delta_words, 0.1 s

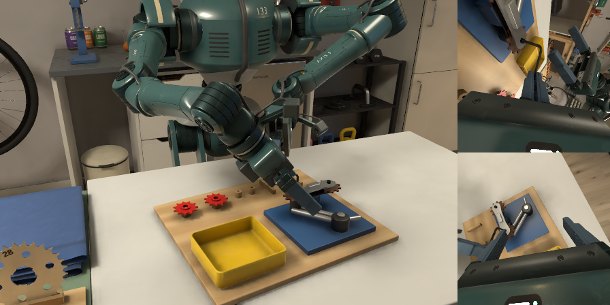R 116 341 609, 66 74 13, 20 0 -98, 110. L 77 356 716, -26 49 -83, -13 -87 -48, 3. Base. Camera 1271, 0 41 91, 100 1 0

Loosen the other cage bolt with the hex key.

R right 0 L right 1 up 4 near 1 tipaway 0 close 3 B500500500
